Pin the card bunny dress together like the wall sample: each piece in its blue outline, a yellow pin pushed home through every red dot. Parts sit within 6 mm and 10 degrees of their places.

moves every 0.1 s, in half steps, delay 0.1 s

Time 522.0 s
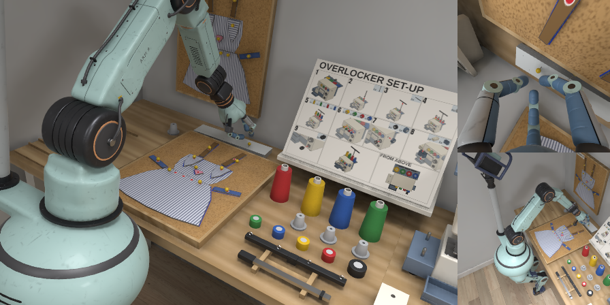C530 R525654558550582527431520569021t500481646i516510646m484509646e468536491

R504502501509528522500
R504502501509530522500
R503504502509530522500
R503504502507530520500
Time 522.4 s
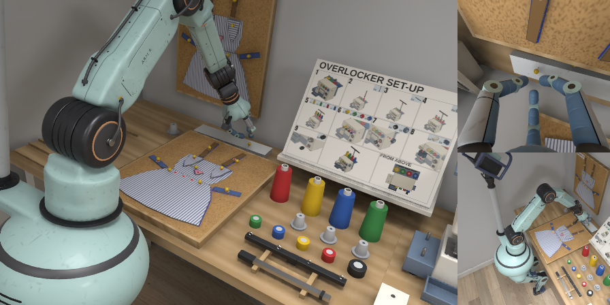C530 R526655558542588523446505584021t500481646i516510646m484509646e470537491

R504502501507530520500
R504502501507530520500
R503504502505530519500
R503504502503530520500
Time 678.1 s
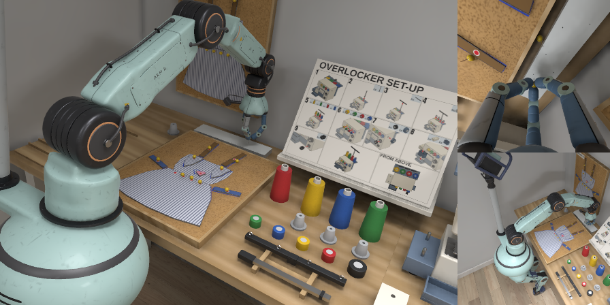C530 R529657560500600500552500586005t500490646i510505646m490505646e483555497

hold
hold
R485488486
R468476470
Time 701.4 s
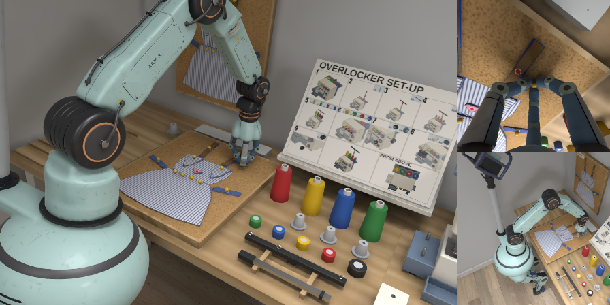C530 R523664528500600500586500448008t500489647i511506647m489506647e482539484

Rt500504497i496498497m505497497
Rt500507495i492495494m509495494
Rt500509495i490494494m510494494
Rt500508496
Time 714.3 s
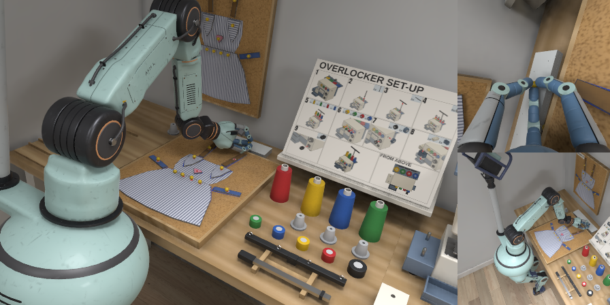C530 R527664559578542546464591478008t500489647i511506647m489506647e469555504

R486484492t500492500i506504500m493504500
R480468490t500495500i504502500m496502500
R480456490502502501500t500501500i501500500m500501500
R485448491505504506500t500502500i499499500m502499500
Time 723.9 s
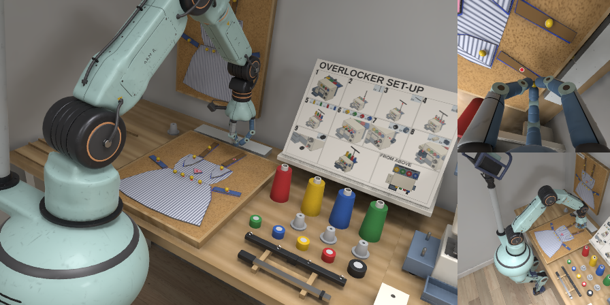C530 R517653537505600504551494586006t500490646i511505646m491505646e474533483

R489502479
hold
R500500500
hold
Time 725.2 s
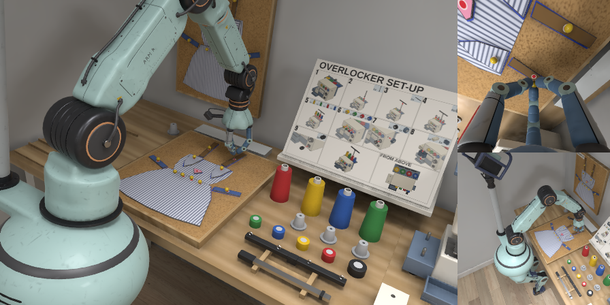C530 R516658534504600504552495585006t500490646i510506646m491505646e476534484

hold
hold
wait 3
R500502500
hold
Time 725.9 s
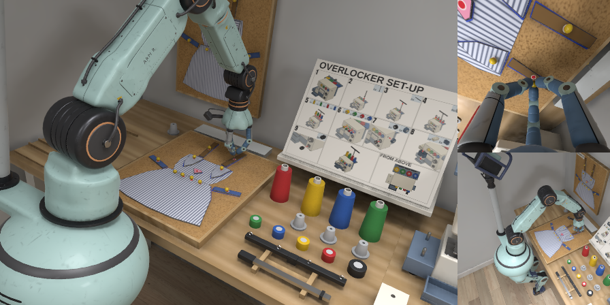C530 R516658534504600504552495585006t500490646i510506646m491505646e476534484

hold
hold
R500502500
hold
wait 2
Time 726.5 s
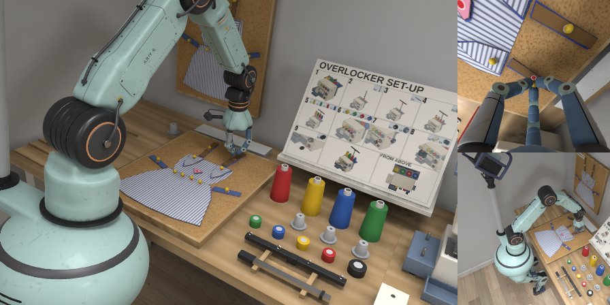C530 R516659534504600504552495585006t500490646i510506646m491505646e476534484

R500502500
hold
hold
Ri495498498m504497498
hold
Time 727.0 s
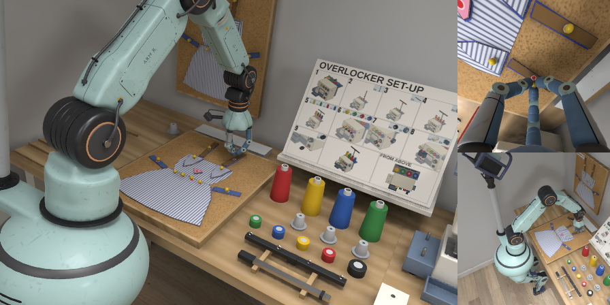C530 R516659534504600504552495585006t500490646i510506646m491505646e476534484

hold
hold
hold
hold
Rt500505497i493495496m507497496
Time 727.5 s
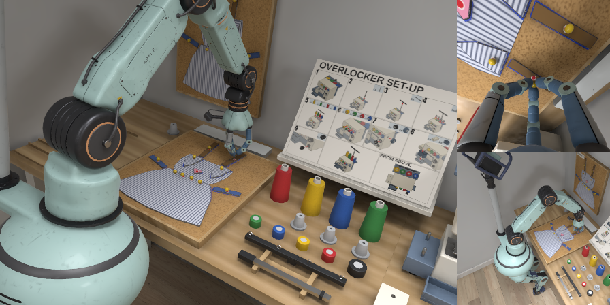C530 R516659534504600504552495585006t500490646i510507646m490505646e476534484

Rt501511494i485491491m515492491
R500500500t501518489i477486483m523487483
Rt501520488i475485481m525486481
hold
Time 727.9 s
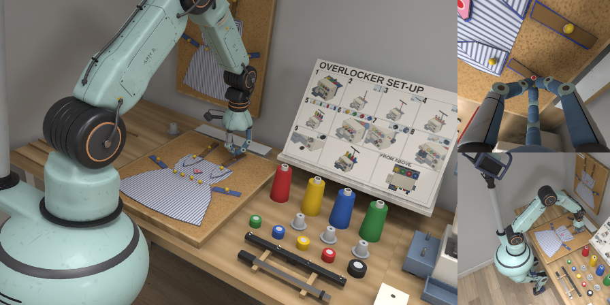C530 R516659534504600504552495585003t500491645i509506646m492504646e476534484

hold
Ri476485481
R500498500
hold
hold
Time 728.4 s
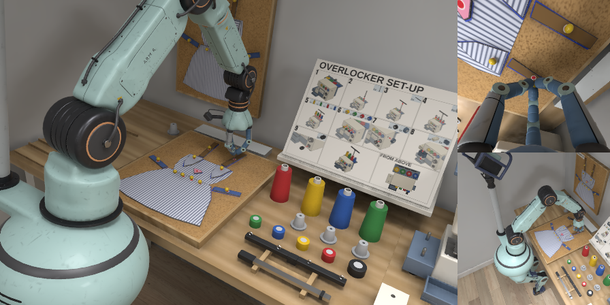C530 R516659534504600504552495585003t500491645i509506646m492504646e476534484

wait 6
Rt501514492i481488486m520491487
Rt501511494i485490490m516493491
Rt500509496i488491492m513495493
Rt500507496i490493493m511496494
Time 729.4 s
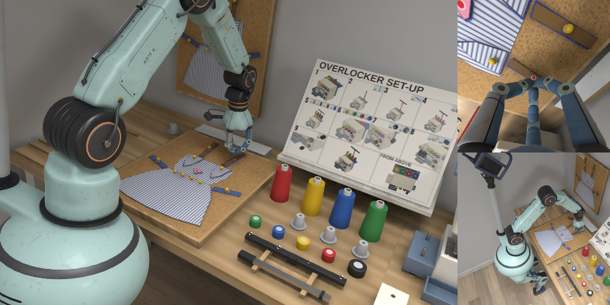C530 R516659534504600504552495585004t500491646i509505646m491504646e476534484

Rt500506497i491494495m510497495
Rt500505497i493495495m507498496
Ri493495496m506498497
Rt500504498
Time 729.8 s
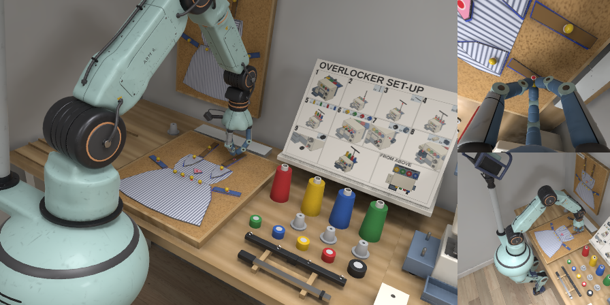C530 R516659534504600504552495585005t500490646i510506646m491505646e476534484

Rt501506497i491494495m508497496
Rt501512493i484490489m516492490
Rt501518489i477486482m523488483
Ri477486482
hold
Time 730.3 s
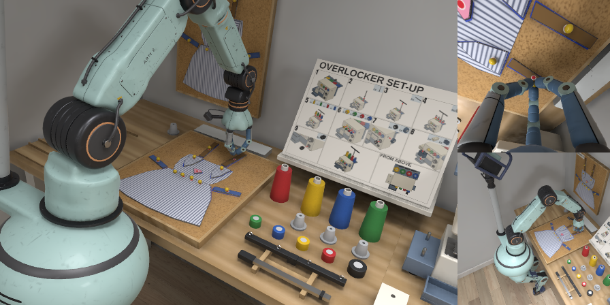C530 R516659534504600504552495585003t500491645i509505645m492504645e476534484

Rt501517490
Rt501517490
Rt501517490
hold
Rt501515492i480488486m520490487
Rt501511494i484490490m515492490
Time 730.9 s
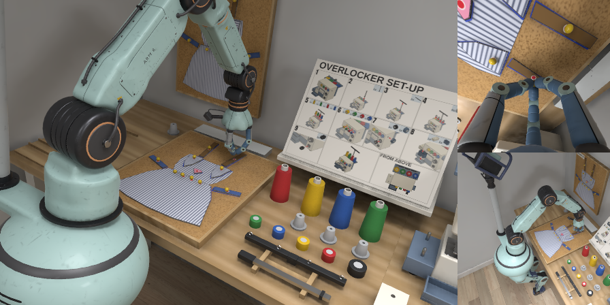C530 R516659534504600504552495585003t500491645i509505645m492504645e476534484

Rt501509496i487492493m512494493
Rt501507496i489494494m510496494
Rt501506497i490494495m508497496
Rt501505497i491495495m507497496
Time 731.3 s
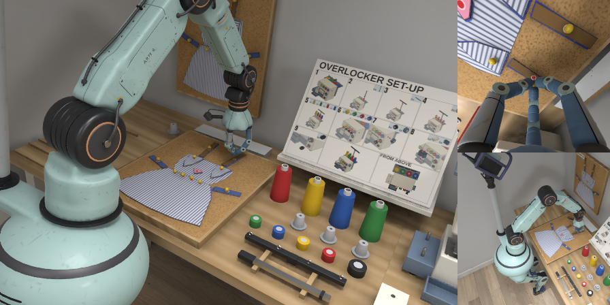C530 R516659534504600504552495585004t500491646i510506646m492505646e476534484

Rt501505498i492495496m506497497
Rt501504498i493496496m506498497
Rt501504498m505498497
Rt501506497i491494494m508497496
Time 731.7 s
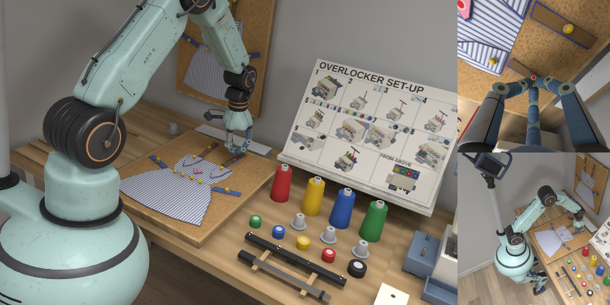C530 R516659534504600504552495585005t500490646i510506646m491505646e476534484

Rt501512493i484490489m516492490
Rt501518489i477486482m523488483
Rt501518489m523488483
Rt501517490
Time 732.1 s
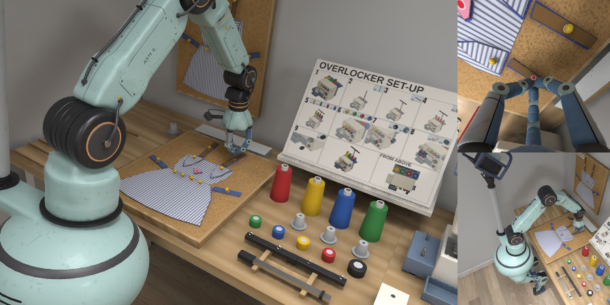C530 R516659534504600504552495585000t500494644i506503644m495504644e476534484

Rt500514492i482490487m518489486
Rt500514491i481489486m519488485
Rt500515491
R500502500i480489485
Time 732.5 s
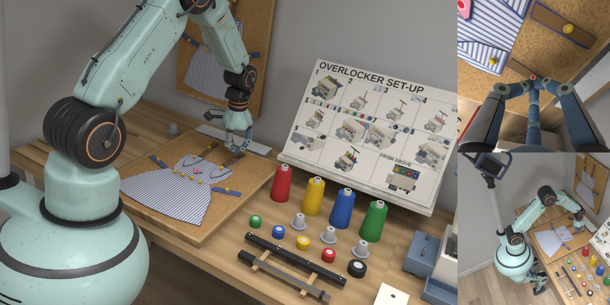C530 R516659534504600504552495585000t500494644i507503644m495504644e476534484

hold
Rt500516490i479488483m521487483
R500502500t500511494i484491489m516490489
R500506500t500508495i487493491m513492491
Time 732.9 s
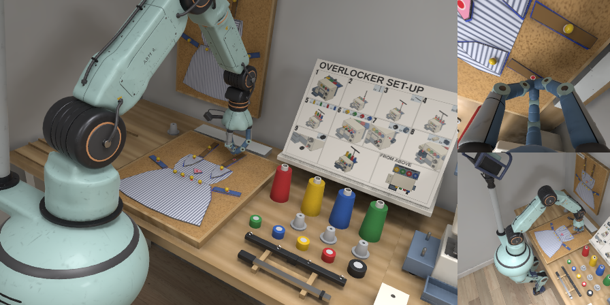C530 R516659534504600504552495585000t500494644i507504644m495504644e476534484

R501508498t500507496i489494493m510493493
R501510498m510493493
R498510499499500502500t500505497i491494494m509494494
R498514499i490494493
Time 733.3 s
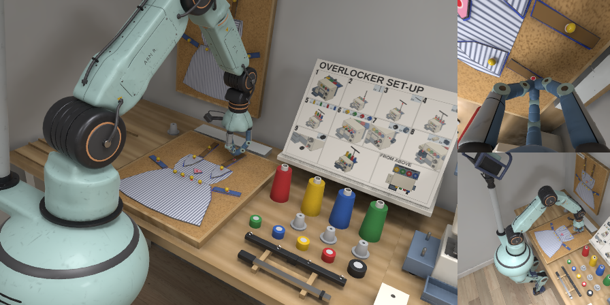C530 R516661534504600503552495585000t500494644i507504645m495504645e476535485

R500512500499498502500t500504498i492495495m507494495
R500508500i494497497m506496496
R498508499t500504498i495497497m505496496
R500510497499500502500t500500502i504502502m496501502
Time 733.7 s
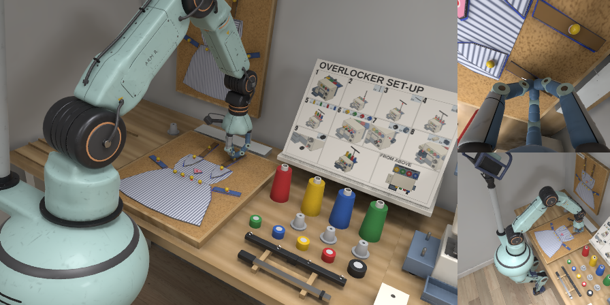C530 R516662534503600503552496586000t500493644i506504644m495504645e477536485

R500512497
R498512499t500500502
R500512500t500501502i502500501
Rt500498501i499498500m501497499
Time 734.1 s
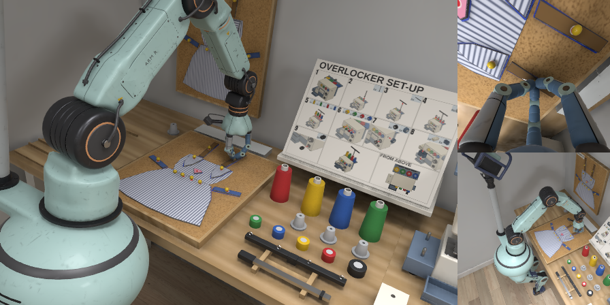C530 R516663533503600502551497586002t500496645i510507646m491507647e477536486

Rt500501499i494495497m506495496
hold
Rm506495497
Rt500501500i498498499m503498499
R500508500t500501500i500501500m499500500
R500502500499500502500t500498500i503502500m497502500
R500494503498500503500t500495500i505503500m495503500
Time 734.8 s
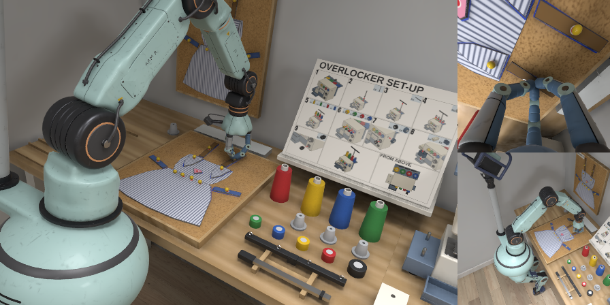C530 R516663533502600502551497586001t500495644i509506646m492506646e477536485

R502486504498502503500t500489501i507503500m494503500
R502482501496502502500t500489502i504502501m495502501
R502486501496500502500
hold
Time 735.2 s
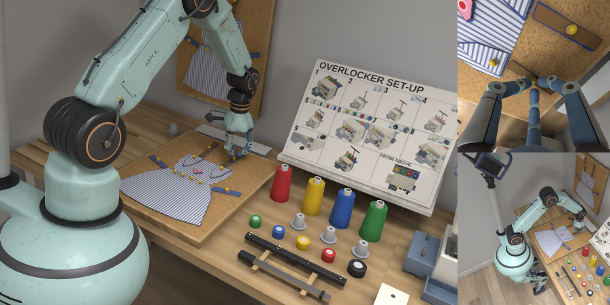C530 R516660534501600500552500585017t500484645i515509646m486509646e477536485

R500498500t500499501
Rm499499500
R500500500
hold
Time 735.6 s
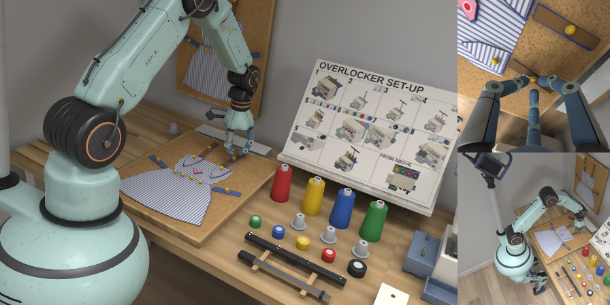C530 R516659534500600499552501585019t500483647i515509647m485508647e477536485

hold
R500500500500526500500i500499500
R500500500500554500500
R500500500500574500500
R500500500501588498500
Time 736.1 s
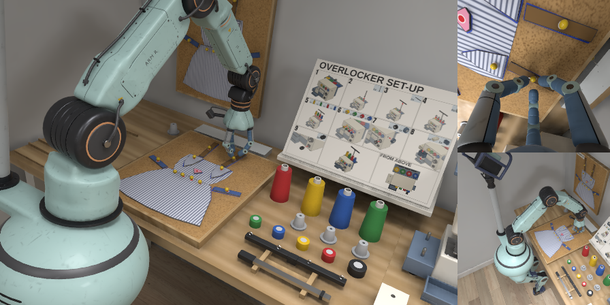C530 R516659534500600499572501569018t500483647i515508647m485508647e477536485

R500500500501594498500
R498500499500594500500
R498502499500594500500
R500502500500596500500
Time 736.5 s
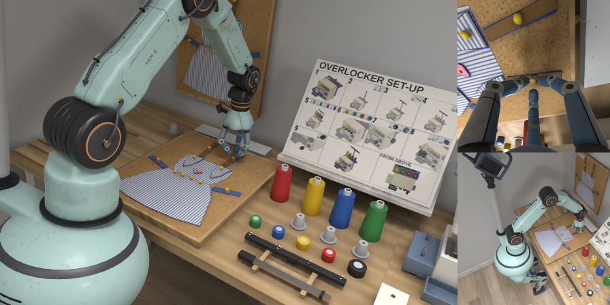C530 R516659534500600500600500506018t500483647i515508647m485508647e477536485

R500500500498596499500
R500500500498594499500
R499500502500594500500
R498500499500594500500
